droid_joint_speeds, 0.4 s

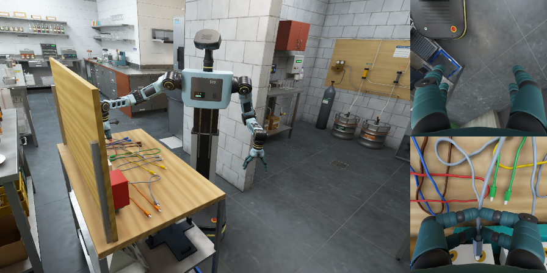R joints -29 54 38 92 59 -93 -59, 300 -594 951, 1 -1 -100, 77 63 0, 0, tips 19 -7 108, 19 7 108, -19 9 109, -19 -9 110. L joints -29 14 13 121 18 -95 -94, 271 339 835, 0 0 -100, 0 100 0, 112, tips 19 66 131, 19 -66 131, -19 -66 131, -19 66 131. Torso joints 815. Base. Camera 1507 61 1540, -92 -3 -39, -6 100 5

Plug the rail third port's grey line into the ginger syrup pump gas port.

[0.00, 0.00, 0.00, 0.01, 0.00, 0.00, 0.00, 1.00, 0.000, 0.000, 0.000, 0.000, 0.000, 0.000, 0.000, 0.000, 0.000, 0.000, 0.000, 0.000, 0.00, 0.00, 0.00, 0.00, 0.00, 0.00, 0.00, 0.00, 0.000, 0.000, 0.000, 0.000, 0.000, 0.000, 0.000, 0.000, 0.000, 0.000, 0.000, 0.000, 0.000, 0.000, 0.000, 0.000]
